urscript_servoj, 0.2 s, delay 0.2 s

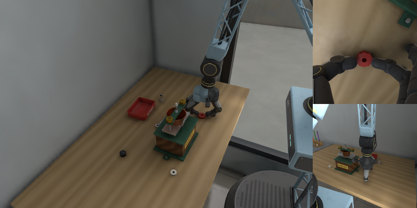R joints 15 31 7 137 -11 8 -12, 507 -66 14, 8 2 -100, 97 22 8, 28, tips 0 -28 158, 30 94 176, 0 23 161, -30 95 176. Torso joints 482. Camera 366 763 767, 32 -70 -63, -93 -37 -6
servoj([0.2704, 0.5326, 0.1170, 2.3942, -0.1853, 0.1469, -0.2136])
rq_move(209)
set_thumb([0.000, -0.028, 0.158])
set_index([0.030, 0.094, 0.176])
set_middle([0.000, 0.023, 0.161])
set_ring([-0.030, 0.095, 0.176])
set_torso([0.482])

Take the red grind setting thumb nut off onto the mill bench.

servoj([0.2677, 0.5324, 0.1152, 2.3951, -0.1853, 0.1450, -0.2127])
rq_move(211)
set_ring([-0.030, 0.095, 0.177])
